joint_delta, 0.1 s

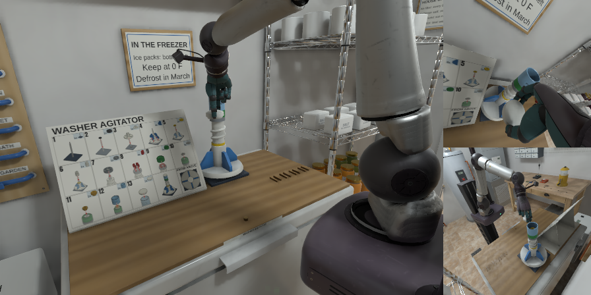R joints -32 15 -32 93 -24 50 58, 569 -21 283, 0 0 -100, 73 -69 0, 50, tips 15 14 124, 24 79 125, 5 79 125, -10 42 56, -22 42 51. Torso joints 681. Base. Camera -32 487 432, 71 -63 -33, -67 -74 -4

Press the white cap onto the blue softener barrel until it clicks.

R580511520383582548342485t503534492i498483497m500484495r500499500l500500500
